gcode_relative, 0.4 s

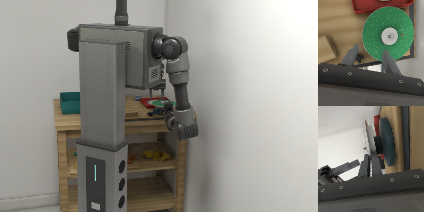R 521 -55 66, 87 50 0, 0 0 -100, 6. L 525 14 119, 33 10 -94, 34 -94 1, 58. Base. Camera -1404 -826 651, 89 38 -27, 40 -91 4

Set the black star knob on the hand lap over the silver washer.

T1 G91 G1 X0.0 Y0.0 Z0.0 A0.0 B0.0 C0.0 S0.0
T2 G91 G1 X-33.5 Y8.4 Z-3.0 A-5.0 B10.4 C31.7 S58.2
